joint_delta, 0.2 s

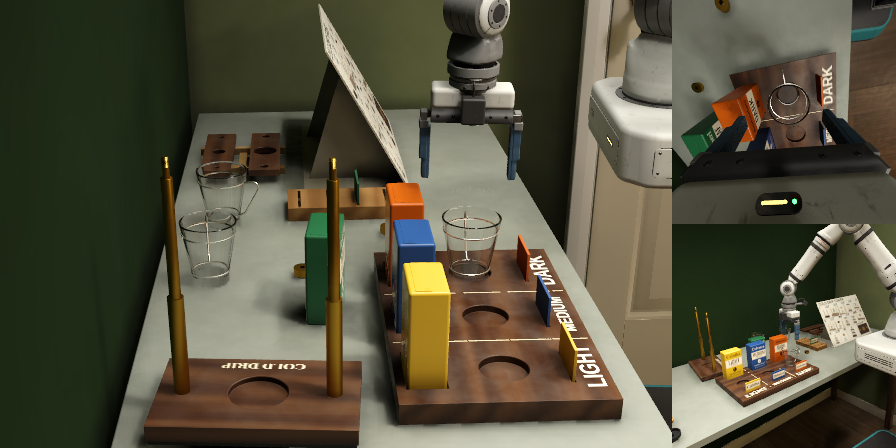R joints -45 32 109 0 38 -44, 418 359 187, 1 1 -100, -100 2 -1, 109. Torso joints 543. Base. Camera 533 1732 685, 5 -92 -39, -100 -5 -1

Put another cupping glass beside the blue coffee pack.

R551479481503544617501
